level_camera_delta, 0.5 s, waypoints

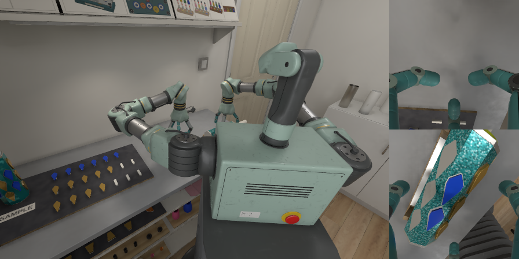R 208 543 903, 4 100 -5, 61 -7 -79, 137, tips 0 -77 147, 66 38 147, -66 38 146. L -54 535 794, 0 100 0, 94 -1 -33, 43, tips 0 30 133, 25 -15 133, -26 -15 132. Base. Camera 659, 3 54 84, 100 -5 0

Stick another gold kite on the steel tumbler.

R498543501500500500474t500512500i487493500m514492500 L436507466500481500501t500501499i500500500m500500500 B500500500
